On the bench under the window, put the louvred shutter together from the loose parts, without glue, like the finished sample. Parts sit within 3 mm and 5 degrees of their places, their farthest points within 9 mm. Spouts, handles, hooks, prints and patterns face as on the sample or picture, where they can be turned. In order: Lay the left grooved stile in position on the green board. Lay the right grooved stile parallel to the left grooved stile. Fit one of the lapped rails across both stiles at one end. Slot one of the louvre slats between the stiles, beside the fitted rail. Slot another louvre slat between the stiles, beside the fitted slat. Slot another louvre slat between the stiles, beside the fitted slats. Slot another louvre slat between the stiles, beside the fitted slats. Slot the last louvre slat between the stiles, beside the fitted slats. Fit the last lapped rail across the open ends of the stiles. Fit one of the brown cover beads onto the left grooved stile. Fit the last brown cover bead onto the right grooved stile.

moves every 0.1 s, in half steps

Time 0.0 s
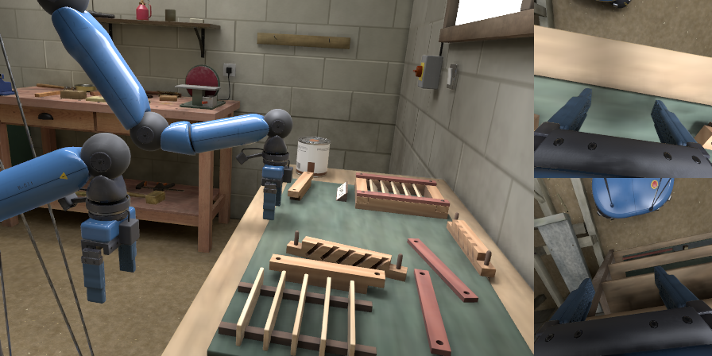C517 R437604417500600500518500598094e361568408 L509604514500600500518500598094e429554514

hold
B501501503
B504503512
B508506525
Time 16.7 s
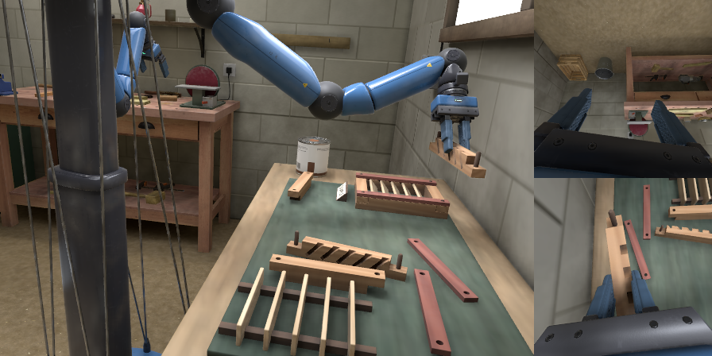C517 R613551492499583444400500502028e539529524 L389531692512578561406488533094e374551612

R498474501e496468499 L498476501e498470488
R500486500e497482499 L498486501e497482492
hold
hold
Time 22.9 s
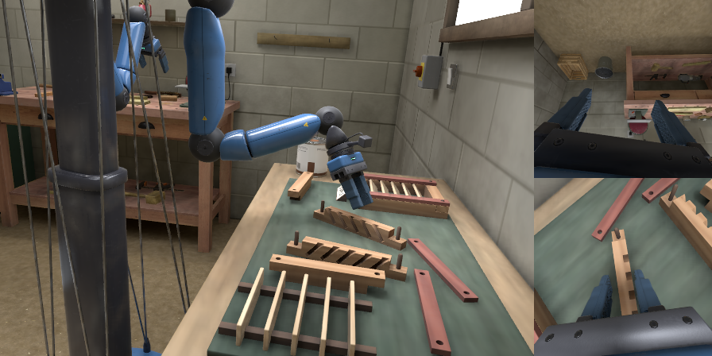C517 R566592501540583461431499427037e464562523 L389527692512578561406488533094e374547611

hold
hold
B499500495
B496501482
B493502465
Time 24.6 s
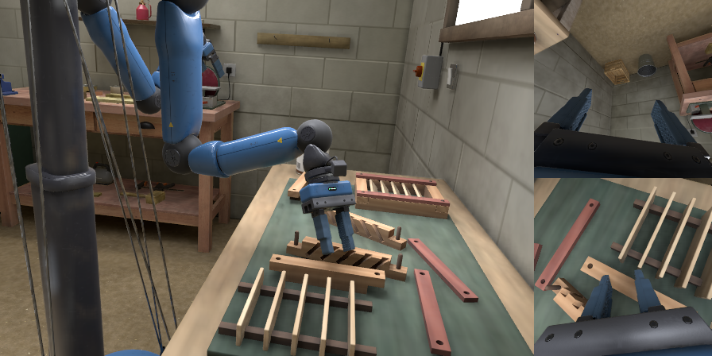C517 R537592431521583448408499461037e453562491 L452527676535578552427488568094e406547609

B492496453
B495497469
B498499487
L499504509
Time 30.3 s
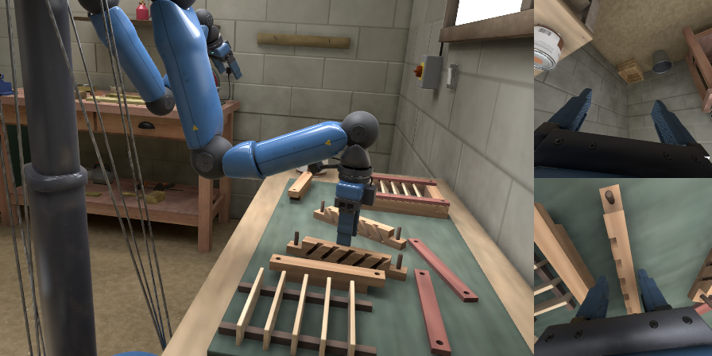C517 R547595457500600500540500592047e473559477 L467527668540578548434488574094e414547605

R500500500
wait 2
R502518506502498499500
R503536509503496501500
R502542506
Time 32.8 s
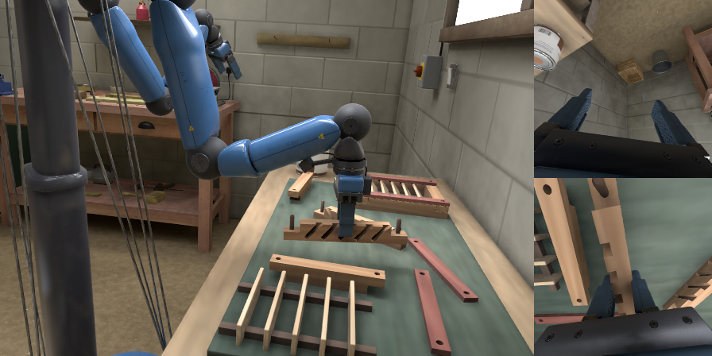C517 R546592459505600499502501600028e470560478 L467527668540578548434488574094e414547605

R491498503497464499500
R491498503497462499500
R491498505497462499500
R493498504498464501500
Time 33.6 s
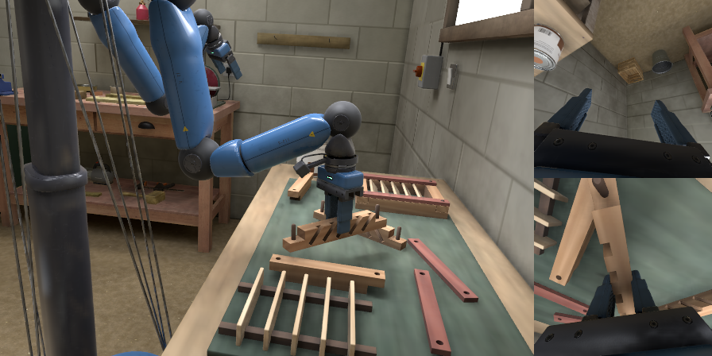C517 R542591461506600499448504585028e466561479 L467527668540578548434488574094e414547605

R493496504497462499500
R493496504497464499500
R491498503497464499500
R491498503497464499500
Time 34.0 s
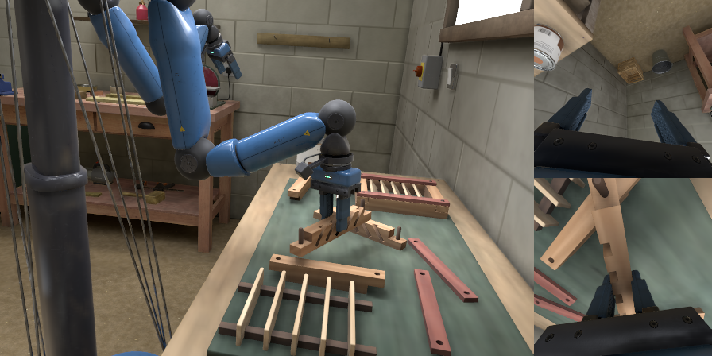C517 R541591462508600499425507566028e464561480 L467527668540578548434488574094e414547605

R493498504496462499500
R493498504496462501500
R491498505498464501500
R491498503497464499500
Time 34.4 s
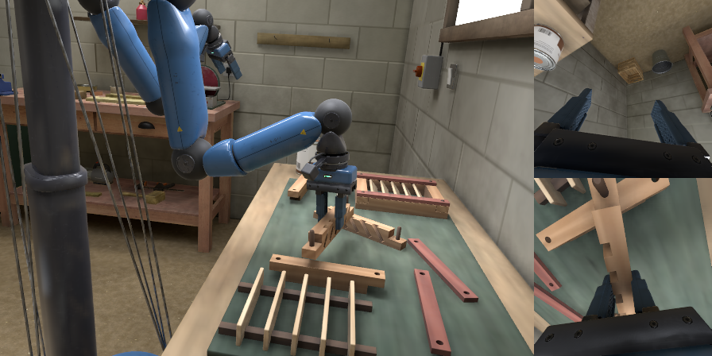C517 R539590463508600499410508542028e462561481 L467527668540578548434488574094e414547605

R491498503496464499500
R493496504496464499500
R493496504497462499500
R491498503498462501500
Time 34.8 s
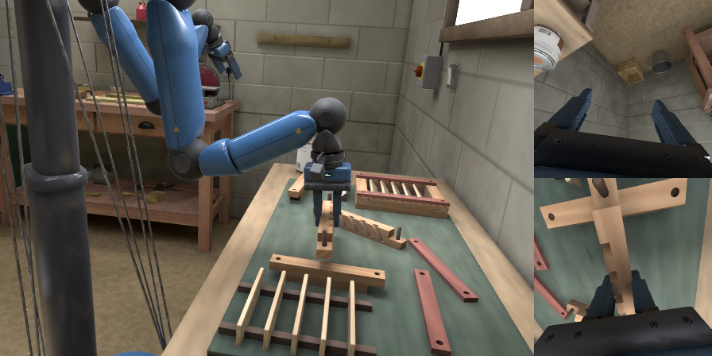C517 R537590464509600498401510514028e460562481 L467527668540578548434488574094e414547605

R491498503496464501500
R493496504496464499500
R493496504496464499500
R491498505496464499500
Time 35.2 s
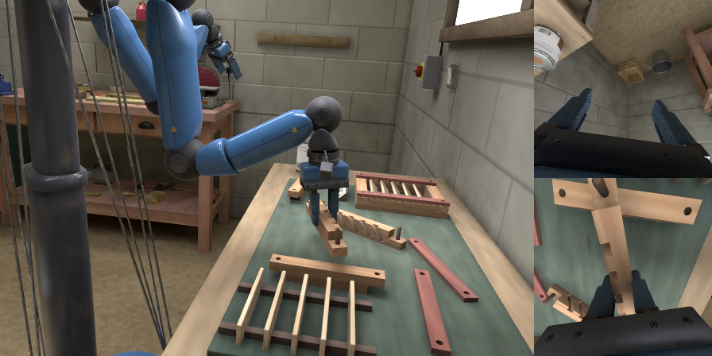C517 R536589465510600498402509485028e458562482 L467527668540578548434488574094e414547605

R491498505497464499500
R491498503497462499500
R491498503496462501500
R492498503496464501500
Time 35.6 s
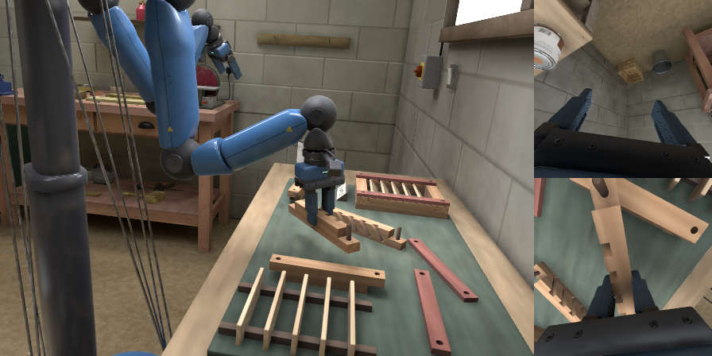C517 R534589466510599498410509457028e456562482 L467527668540578548434488574094e414547605

R493500504496464501500
R491508505497466503500
R491518505497468505500
R492538503500474506500
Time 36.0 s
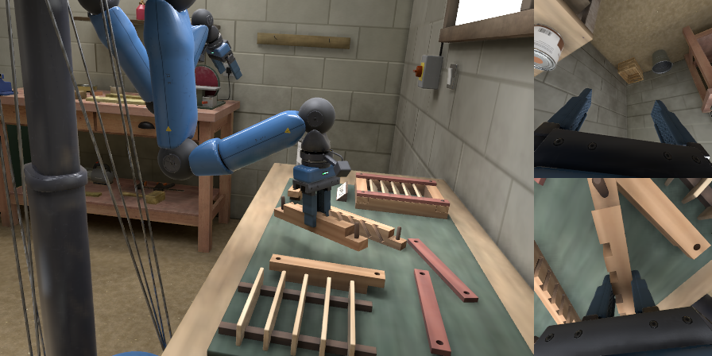C517 R532591467508600498424505435028e454562482 L467527668540578548434488574094e414547605

R492552503501480508500
R494550502501488510500
R496538501501496510500
R498518501503500508500
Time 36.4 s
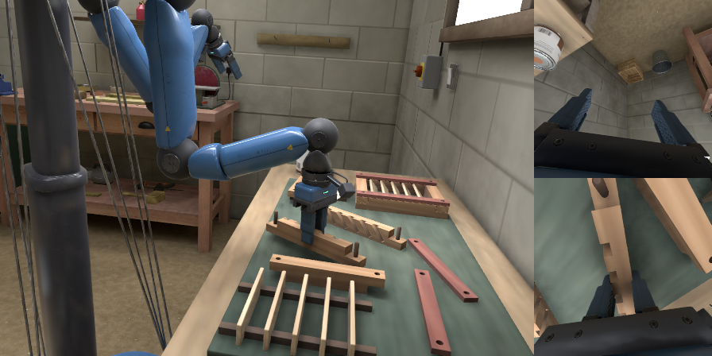C517 R531602467501600500431501427028e454562482 L467527668540578548434488574094e414547605

R498504501
R500498500500500500500
hold
hold
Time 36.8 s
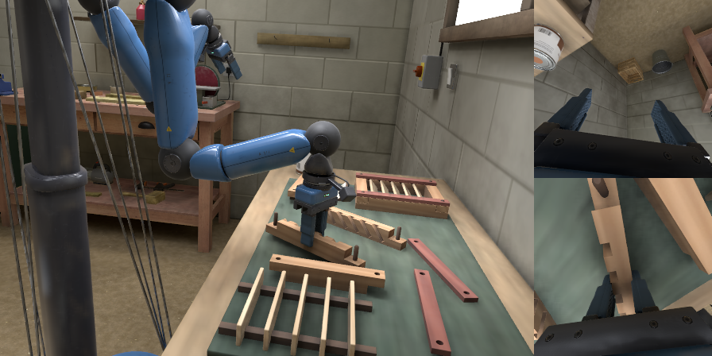C517 R531602467500600501431500427028e455562482 L467527668540578548434488574094e414547605

hold
R498506501
R496514501497498499500
R498516501
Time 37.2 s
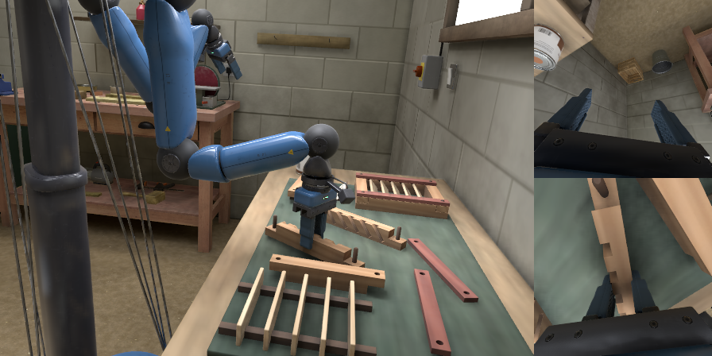C517 R530605468500600500432500427028e454562483 L467527668540578548434488574094e414547605

R498514501500500500500
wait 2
R499502498500500500510
R499502498500500500509
hold
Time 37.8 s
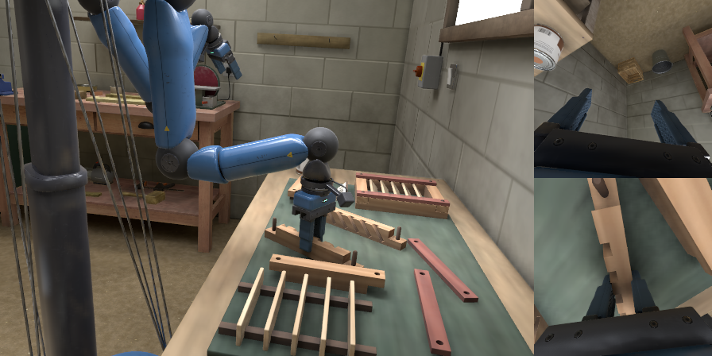C517 R530606468500600500432500427028e453562483 L467527668540578548434488574094e414547605

hold
hold
R500498500
hold
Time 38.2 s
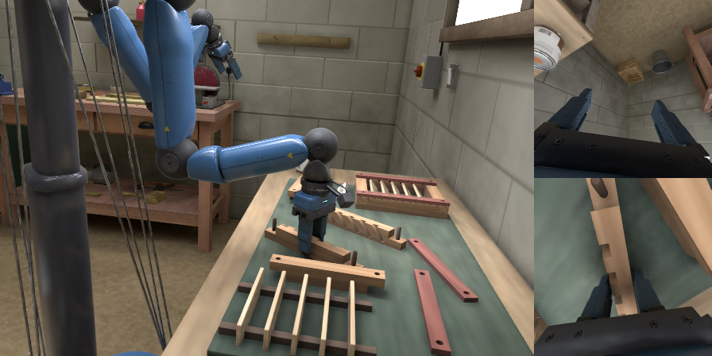C517 R530606467500600500432500427037e453562483 L467527668540578548434488574094e414547605

hold
hold
R500490500
R500478500
R500464500499500498500
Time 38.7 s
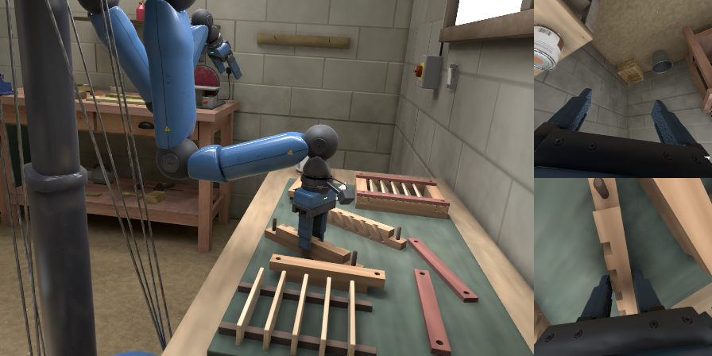C517 R530604468500600500432500427037e453562483 L467527668540578548434488574094e414547605

R499456498499502498500
R502464493501514497500
R502478489503528497513
R502488487503534497500
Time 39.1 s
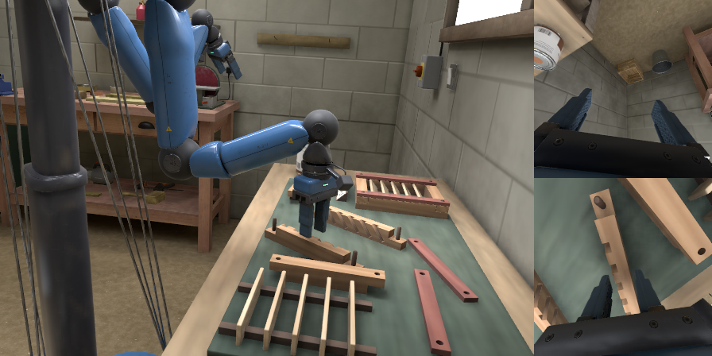C517 R530596466502600500424502435037e455562482 L467527668540578548434488574094e414547605

R504494486504536499500
R504498486506536500500
R502498487506536500500
R502498487506536498500
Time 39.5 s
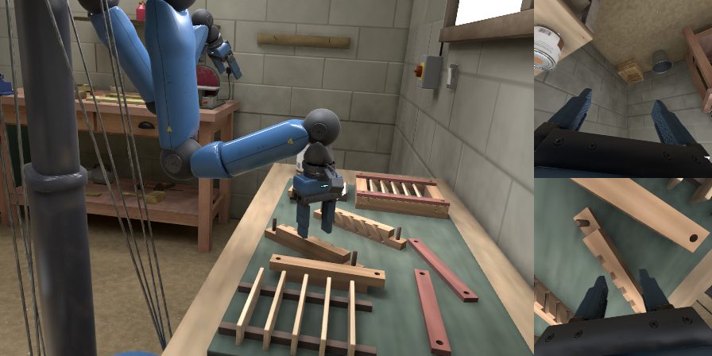C517 R531595463504600504409505459050e456562482 L467527668540578548434488574094e414547605

R502498487506536498500
R500498487508538499500
R502498487509538501500
R502498487509536501500
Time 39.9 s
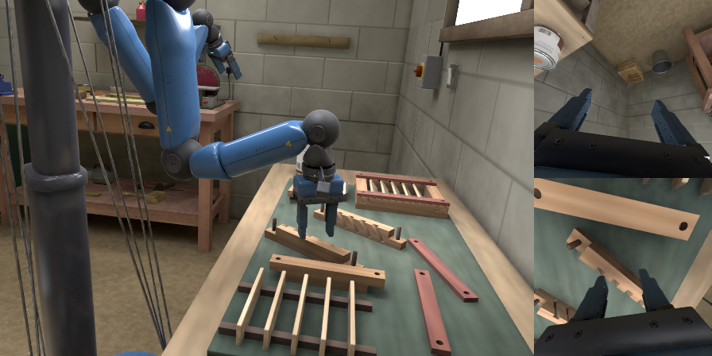C517 R531595460506599508401507487050e457562481 L467527668540578548434488574094e414547605

R501498485508536499500
R502498487509536501500
R502498487509536501500
R504498486507536502500
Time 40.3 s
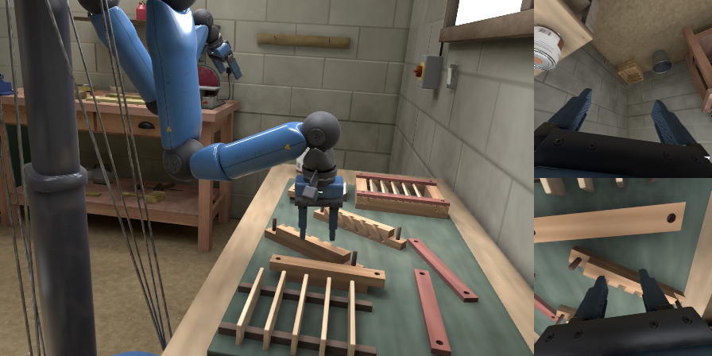C517 R532595457508599513401506516050e458562480 L467527668540578548434488574094e414547605

R504498486507536502500
R502498487510536503500
R502498487510536503500
R502498487507536502500
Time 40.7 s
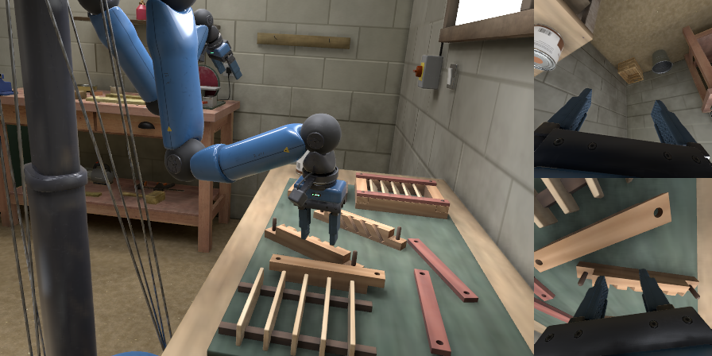C517 R533594454510598517410502543050e459562479 L467527668540578548434488574094e414547605

R502498487506536500500
R504498486506536498500
R503498484506536498500
R503498484505536496500
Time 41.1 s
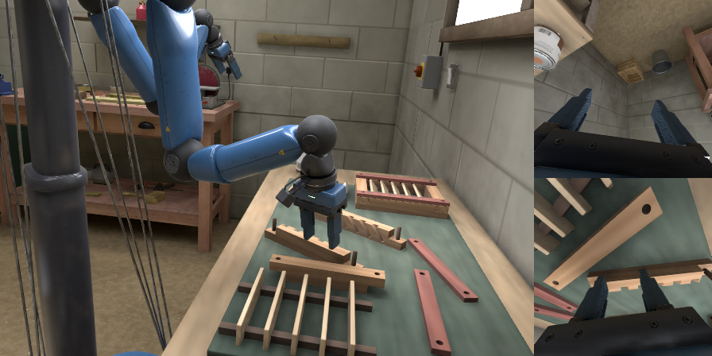C517 R533594451516597518425500566050e458562479 L467527668540578548434488574094e414547605

R503498484504536494500
R503498484504536494500
R505496484503536495500
R505496484503538495500
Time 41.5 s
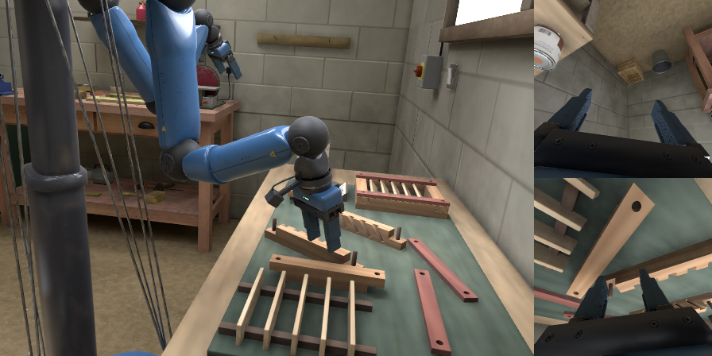C517 R534593447525596515447500585050e456562480 L467527668540578548434488574094e414547605

R503498484503538495500
R503498484503536495500
R504498482502536493500
R504498480502538493500
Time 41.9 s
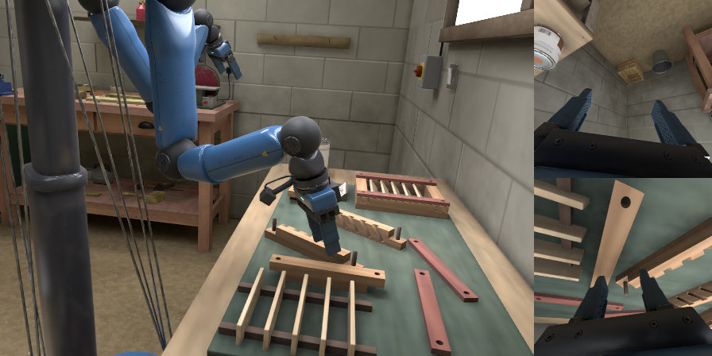C517 R535593444533594509473500596050e453562481 L467527668540578548434488574094e414547605

R502498482501536496500
R502498482500536494500
R504498482500536494500
R503498484500534494500
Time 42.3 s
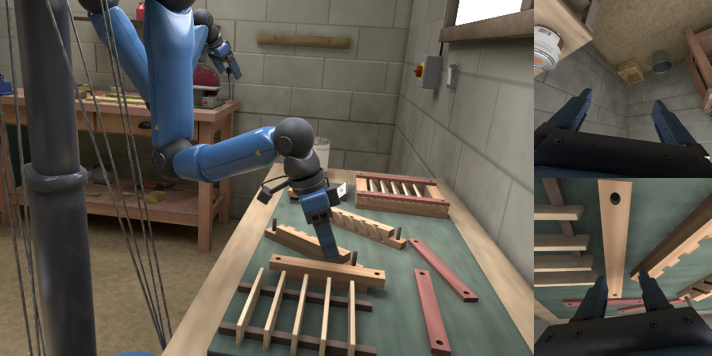C517 R536593439538593499502500600050e451562483 L467527668540578548434488574094e414547605

R502502487499530496500
R500506487499524496500
R501506491499516496500
R501504496499508498500
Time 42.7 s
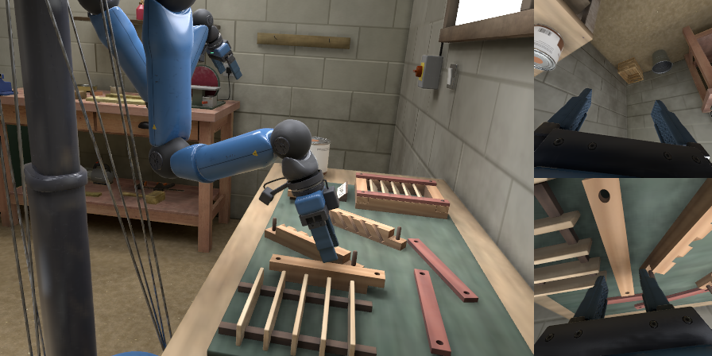C517 R536594437540591491520500598050e449562484 L467527668540578548434488574094e414547605

hold
hold
hold
R500518500
R500538500
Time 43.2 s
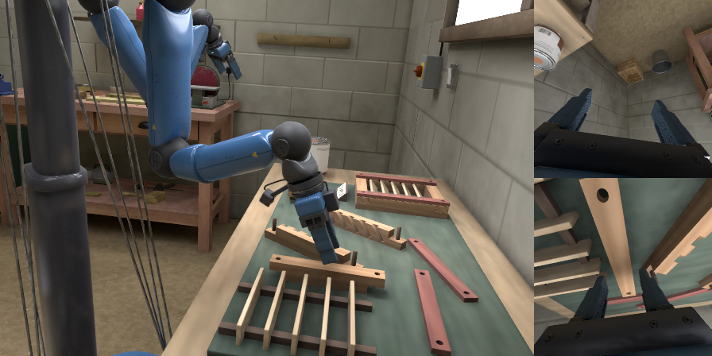C517 R536595437540591491521500598050e448562484 L467527668540578548434488574094e414547605

R498542501503500501500
R498538501503500501460
R500526500500500500460
R500514500499500498460
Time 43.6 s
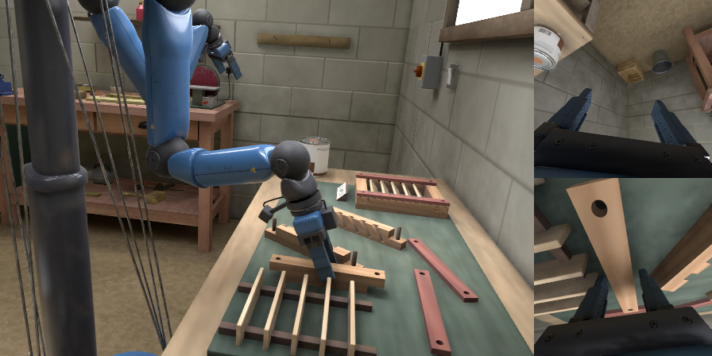C517 R536604437539592492521500598050e447562485 L467527668540578548434488574094e414547605

R500506500
R500502500500500500460
R500500500500500500490
R500500500500500500490
R500500500500500500490
hold
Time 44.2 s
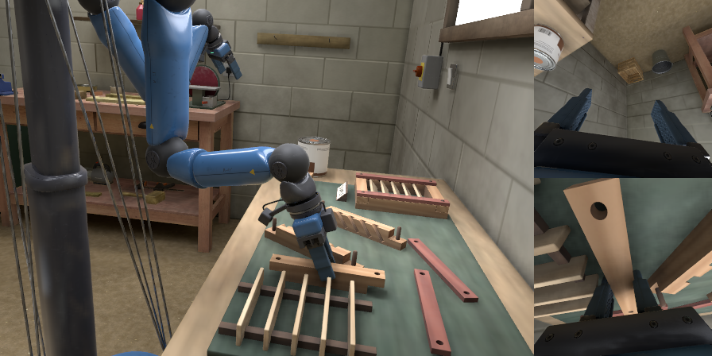C517 R536605437540591492521500598032e447562486 L467527668540578548434488574094e414547605

hold
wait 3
R500480500
R503458501500498500500
R508438506500492500500
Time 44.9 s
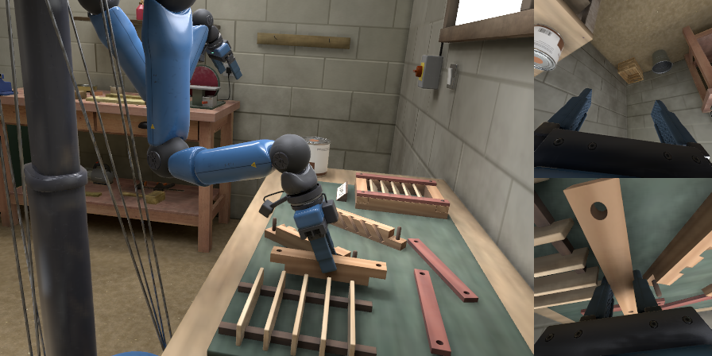C517 R537598437540591492520500598032e447562485 L467527668540578548434488574094e414547605

R515430512500486500500
R525440523500478500500
R534456531500470500500
R539474533500466500500
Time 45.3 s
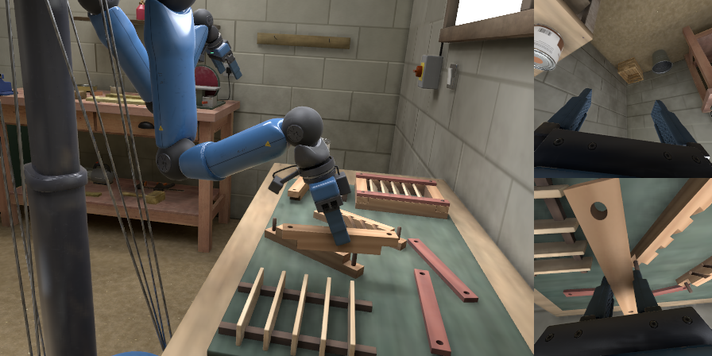C517 R543587443541591499501500600032e454562481 L467527668540578548434488574094e414547605

R540488537502464499500
R541498539502464499500
R540500537500464500500
R538498538500464500500
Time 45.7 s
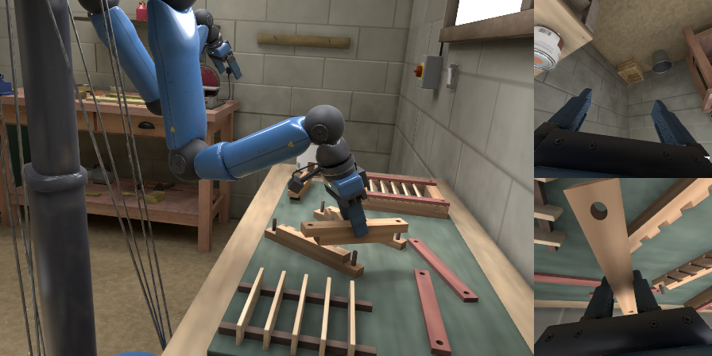C517 R552586451539591511473500596032e461561478 L467527668540578548434488574094e414547605

R538498538500464500500
R538498538500464500500
R538500538500464500500
R537502536502464499500
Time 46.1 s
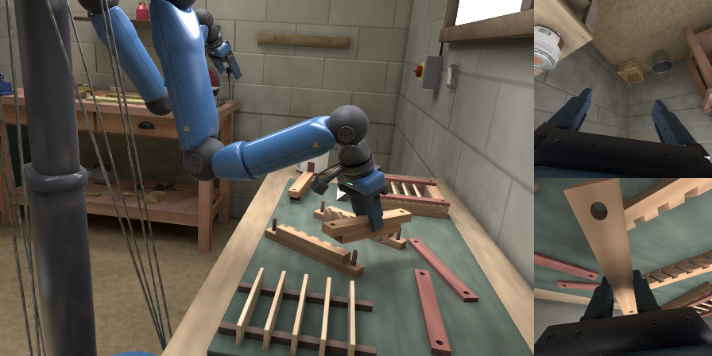C517 R561586460534592522447500585032e470560475 L467527668540578548434488574094e414547605

R535504535502466499500
R532514533499468498500
R529526528499472498500
R518534517500482500500
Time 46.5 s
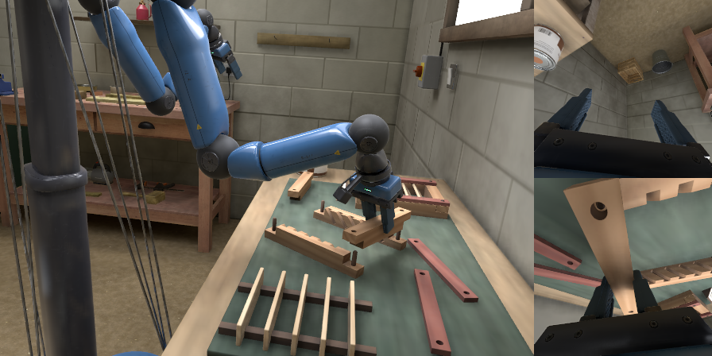C517 R568591466529591529429500571032e477558474 L467527668540578548434488574094e414547605

R509534508500492500500
R501520504500496500500
hold
hold
R500500500
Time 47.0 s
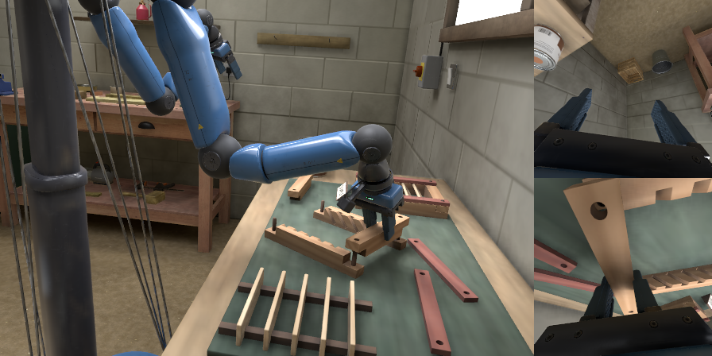C517 R568595467527591530427500569032e478558474 L467527668540578548434488574094e414547605

R500500500
hold
R502500499499502498500
R502506499
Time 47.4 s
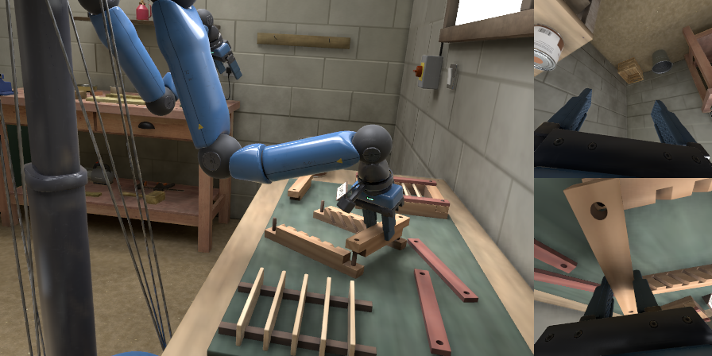C517 R568595467528591530428500569032e478558474 L467527668540578548434488574094e414547605

R499512498
R497514499
R498518501
R500522500
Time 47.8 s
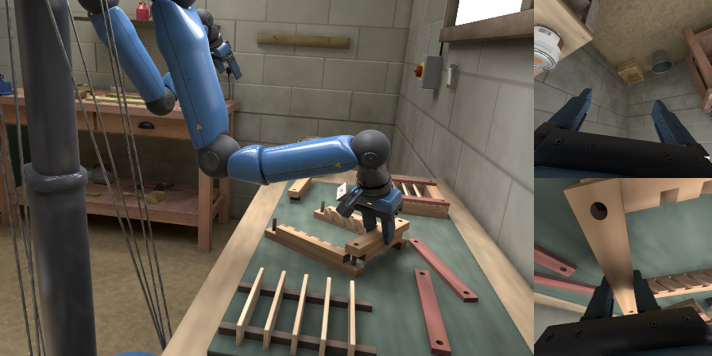C517 R568598467529591529428501569032e477558474 L467527668540578548434488574094e414547605

R500528500
R500530500
R500530500
R500528500
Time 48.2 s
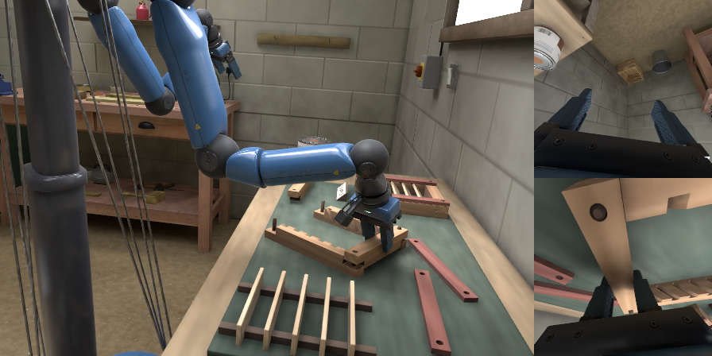C517 R568603467528592528428500569032e477558475 L467527668541578548434488574094e414547605

R501526502
R499520498
R500516500
hold
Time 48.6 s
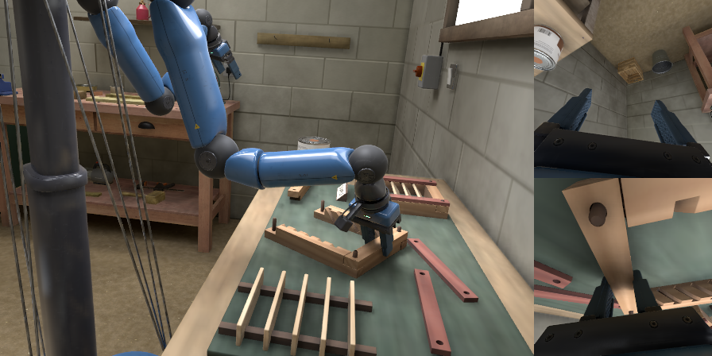C517 R569604467529591530428500569032e476558474 L466527668541578548434489574094e414547605

hold
R497510499
R497504499499500503510
R497502499499500503509
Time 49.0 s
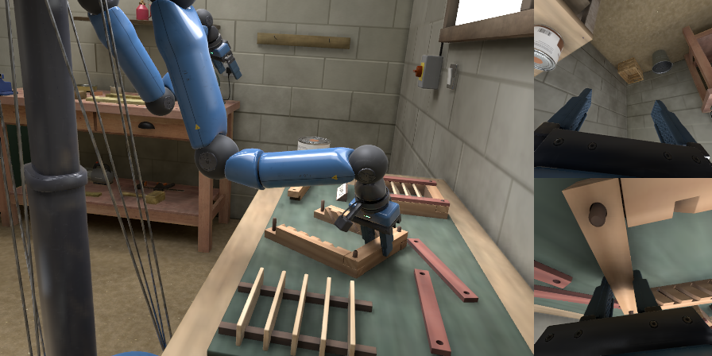C517 R569604467529591530428500569032e476558475 L467527668540578548434488574094e414547605

hold
hold
hold
hold
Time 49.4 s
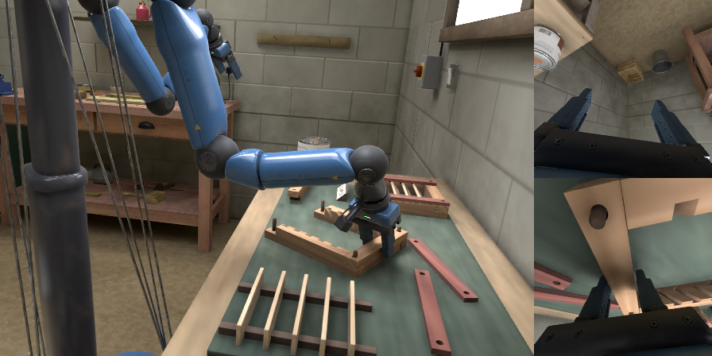C517 R568605467529591530428500569041e476558475 L467527668540578548434488574094e414547605

hold
hold
hold
R500488500
R500476500
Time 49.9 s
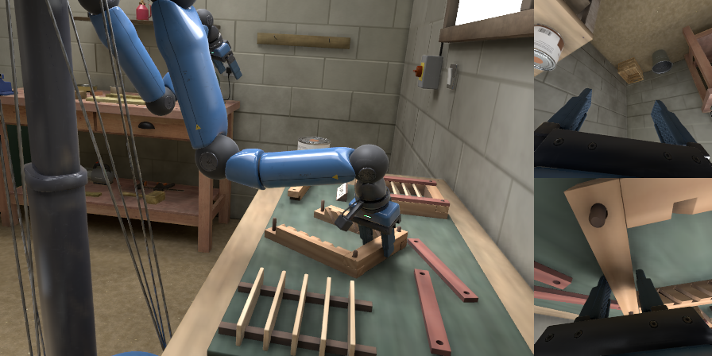C517 R568604467528591530428500569041e476558475 L467527668540578548434488574094e414547605

R500462500
R501456502499500503500
R510466511491500510500
R522484520480500517460
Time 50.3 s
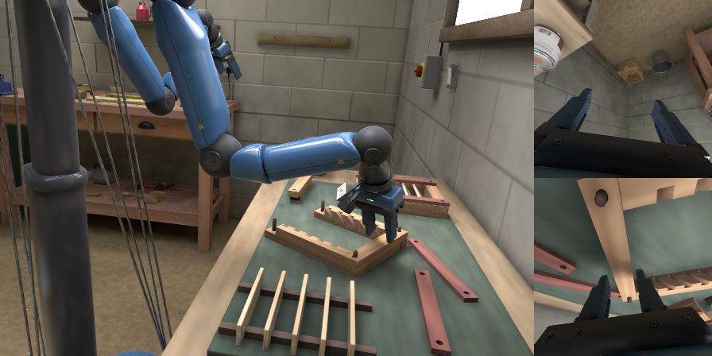C517 R569596468526593527428500569041e479557475 L467527668540578548434488574094e414547605

R526496527476500523500
R527502529476500523500
R526504527478500522500
R523506524479500520500
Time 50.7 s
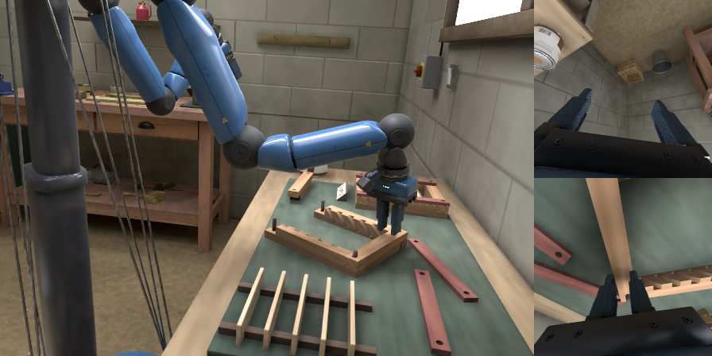C517 R575596474509599510428500569015e492552478 L467527668540578548434488574094e414547605

R517506518484500514500
R510510511489500510500
R504516505
R500522500498500501500
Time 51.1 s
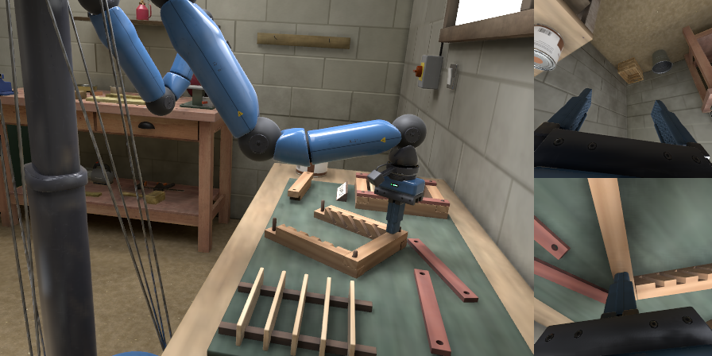C517 R578598477500600500428500569000e498549481 L467527668540578548434488574094e414547605

R501522502
R504520505
R506524506
R509530508
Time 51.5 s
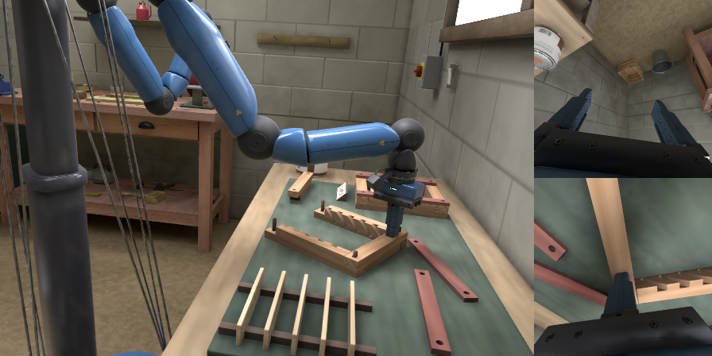C517 R578600477501600500428501569000e499548481 L466527668541578548434489574094e414547605

R510532509
hold
R507532508
R507530508
